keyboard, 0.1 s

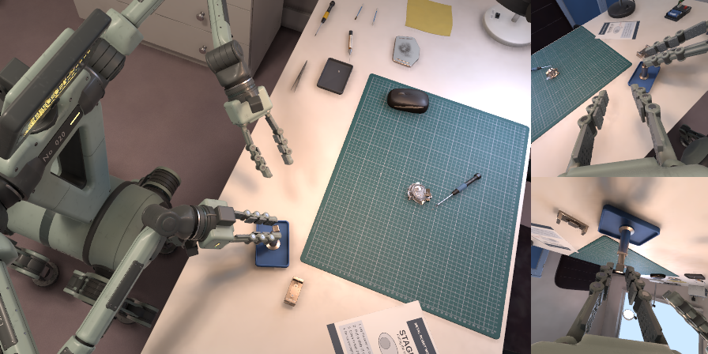R 66 912 383, 82 54 18, -22 0 98, 24. L 78 881 524, 46 64 -61, -80 0 -60, 45. Camera 1010, 6 87 48, 100 -6 0

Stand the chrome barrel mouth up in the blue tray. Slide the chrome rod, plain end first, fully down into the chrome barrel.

R> d2 r6 w1
